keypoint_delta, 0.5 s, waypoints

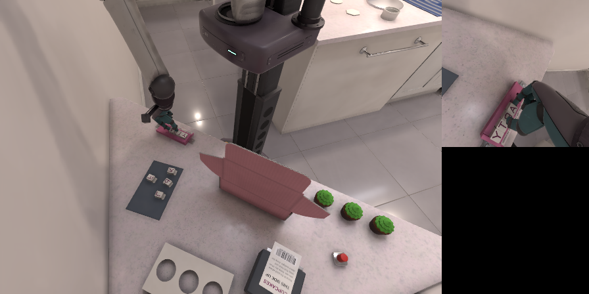R -196 652 538, 39 92 -5, -82 37 44, 17, tips 15 25 124, 15 69 126, 6 44 74, -10 40 65, -21 39 59. Base. Camera 693, 1 82 57, 100 -1 0

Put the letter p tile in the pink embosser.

R503465487490503482491502500t501500500i500500500m500500500r500500500l500500499 B500500500
